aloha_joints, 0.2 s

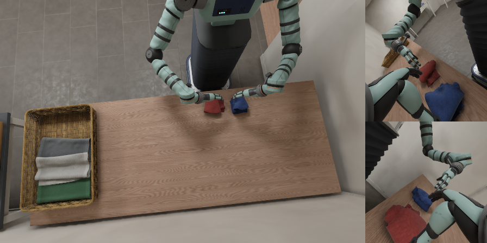R joints 38 43 -35 90 119 -75 -40, 466 -120 90, 1 27 -96, 4 96 27, 81, tips 13 -19 99, 18 98 99, 3 99 100. L joints 47 25 -28 90 103 -109 -9, 475 66 126, 0 7 -100, 2 100 7, 81, tips 13 27 94, 18 -105 94, 4 -106 95. Torso joints 285. Base. Camera 792 -304 1186, -20 1 -98, 10 99 -1
[0.827, 0.436, -0.492, 1.571, 1.800, -1.896, -0.152, 1.00, 0.013, 0.027, 0.094, 0.018, -0.105, 0.094, 0.004, -0.106, 0.095, 0.671, 0.751, -0.612, 1.570, 2.078, -1.311, -0.696, 1.00, 0.013, -0.019, 0.099, 0.018, 0.098, 0.099, 0.003, 0.099, 0.100, 0.285, 0.000, 0.000, 0.000]

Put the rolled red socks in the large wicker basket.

[0.827, 0.436, -0.492, 1.571, 1.800, -1.896, -0.152, 1.00, 0.013, 0.027, 0.094, 0.018, -0.104, 0.094, 0.004, -0.106, 0.095, 0.665, 0.726, -0.625, 1.542, 2.043, -1.299, -0.719, 1.00, 0.013, -0.016, 0.100, 0.018, 0.096, 0.100, 0.003, 0.097, 0.101, 0.285, 0.000, 0.000, 0.000]
